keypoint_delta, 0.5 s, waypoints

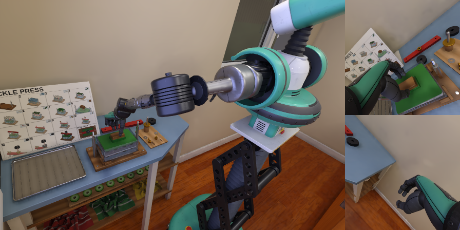R 338 565 1194, 0 100 0, -77 0 64, 18, tips 15 30 125, 24 63 125, 6 63 126, -10 40 66, -21 39 60. L -176 578 745, -1 100 -1, 61 0 -79, 39, tips 14 -20 125, 24 -73 126, 6 -74 126, -10 -40 64, -22 -40 57. Base. Camera 718, 8 52 85, 99 -15 0

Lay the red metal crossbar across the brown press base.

R501500501503499494496499500t500499500m500501500r500500500l500500500 L490494601496500502504500497t501499500i500501500m500500500r500500502l500500501 B500500500
